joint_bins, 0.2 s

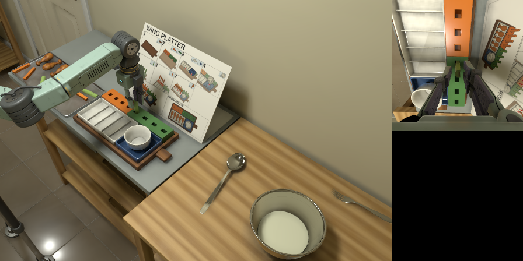R joints 86 105 -83 78 -76 100 -96, 636 -409 102, 0 0 -100, 100 1 0, 26. Torso joints 604. Base. Camera 28 -1244 1035, 51 45 -74, 66 -75 0

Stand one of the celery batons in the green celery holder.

128 127 127 129 127 127 127 56 128 128 128 128
